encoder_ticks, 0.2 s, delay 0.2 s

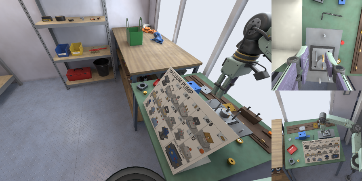R joints 92 112 -77 86 -68 104 161, 596 -368 260, -1 0 -100, 31 -95 0, 32. Torso joints 608. Base. Head 0 42. Camera 240 0 585, 74 0 -67, 0 -100 0
3090,3322,1171,3024,1270,3231,3880,32,608,0,0,2048,2048,2526

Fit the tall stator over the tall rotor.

2911,3340,1148,2912,1264,3245,3897,89,609,0,0,2048,2048,2526
